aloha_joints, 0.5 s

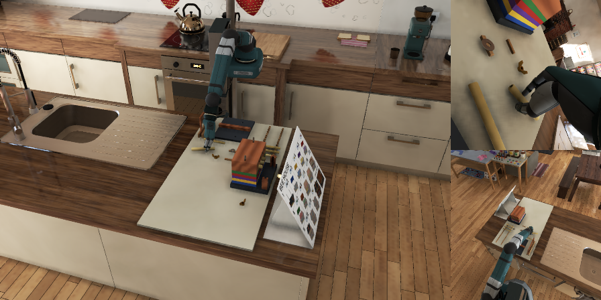R joints 98 59 72 10 -24, -40 -717 27, -26 -5 -97, 20 -98 0, 9, tips 15 30 124, 15 65 125, 7 43 74. Torso joints 718. Base. Camera 356 -2330 1227, -15 79 -59, 99 17 -2
[1.709, 1.030, 1.248, 0.173, -0.424, 0.10, 0.015, 0.030, 0.124, 0.015, 0.065, 0.125, 0.007, 0.043, 0.074, 0.718, 0.000, 0.000, 0.000]

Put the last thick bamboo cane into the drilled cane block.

[1.709, 1.031, 1.246, 0.174, -0.424, 0.00, 0.015, 0.037, 0.125, 0.016, 0.057, 0.126, 0.007, 0.043, 0.074, 0.718, 0.000, 0.000, -0.001]
